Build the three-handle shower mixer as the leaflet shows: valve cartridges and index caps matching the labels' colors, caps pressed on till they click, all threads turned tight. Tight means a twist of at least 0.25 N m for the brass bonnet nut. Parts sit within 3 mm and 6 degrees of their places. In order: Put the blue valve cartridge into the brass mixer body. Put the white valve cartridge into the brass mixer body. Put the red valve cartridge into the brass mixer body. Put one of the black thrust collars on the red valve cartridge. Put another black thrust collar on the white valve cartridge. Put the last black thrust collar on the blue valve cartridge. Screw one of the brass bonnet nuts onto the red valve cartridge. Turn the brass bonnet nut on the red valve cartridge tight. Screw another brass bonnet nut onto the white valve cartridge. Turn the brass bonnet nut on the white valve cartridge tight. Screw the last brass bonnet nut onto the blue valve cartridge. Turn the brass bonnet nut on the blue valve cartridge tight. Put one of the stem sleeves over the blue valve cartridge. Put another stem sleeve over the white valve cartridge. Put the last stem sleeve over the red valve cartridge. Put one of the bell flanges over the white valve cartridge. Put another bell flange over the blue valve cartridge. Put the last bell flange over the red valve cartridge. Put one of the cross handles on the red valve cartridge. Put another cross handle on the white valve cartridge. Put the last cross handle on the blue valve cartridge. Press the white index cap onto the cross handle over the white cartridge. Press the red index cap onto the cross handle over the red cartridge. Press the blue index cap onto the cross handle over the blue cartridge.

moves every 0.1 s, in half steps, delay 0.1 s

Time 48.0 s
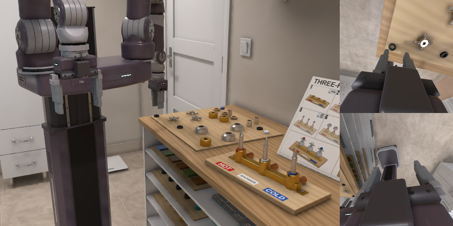C516 R440560462499600500423500436094e416447493 L485607637500600500552500415042e482481627

hold
hold
hold
hold
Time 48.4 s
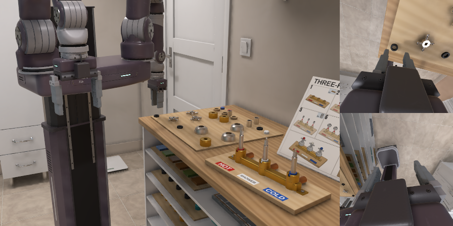C516 R440561461499600501423500436094e416447495 L484607636500600500552500415042e481481629

L498500504
hold
hold
hold
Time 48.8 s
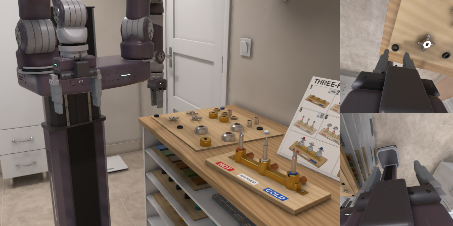C516 R440560462499600500423500436094e415447495 L484607638500600500552500415042e481481629

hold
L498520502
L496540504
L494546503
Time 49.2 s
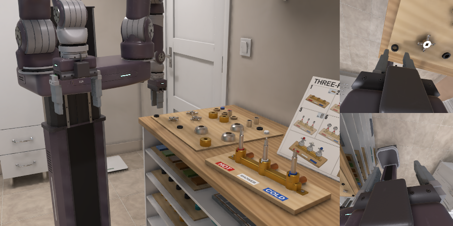C516 R440560462499600501423500436094e415447495 L484609637500600500552500415042e481483629

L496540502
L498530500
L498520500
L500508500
